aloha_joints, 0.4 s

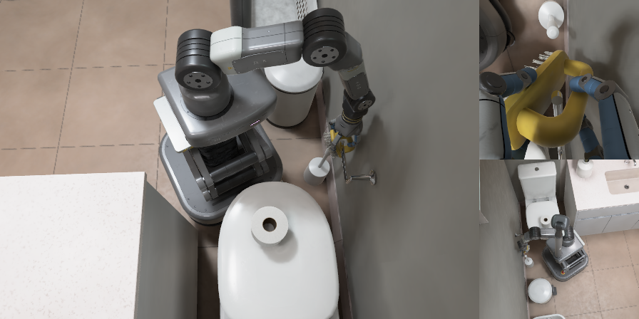R joints -63 68 87 -19 22 64, 240 370 72, 14 0 -99, 95 29 13, 51, tips 0 -39 123, 24 0 125, 0 25 125, -47 0 124. Torso joints 49. Camera 494 -111 1096, -32 13 -94, 45 89 -3
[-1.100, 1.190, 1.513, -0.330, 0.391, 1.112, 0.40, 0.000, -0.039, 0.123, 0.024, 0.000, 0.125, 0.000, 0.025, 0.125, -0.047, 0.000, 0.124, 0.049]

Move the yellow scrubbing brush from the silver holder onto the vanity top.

[-1.214, 1.008, 1.651, -0.298, 0.449, 1.190, 0.28, 0.000, -0.022, 0.119, 0.012, 0.000, 0.121, 0.000, 0.012, 0.122, -0.032, 0.000, 0.123, 0.049]
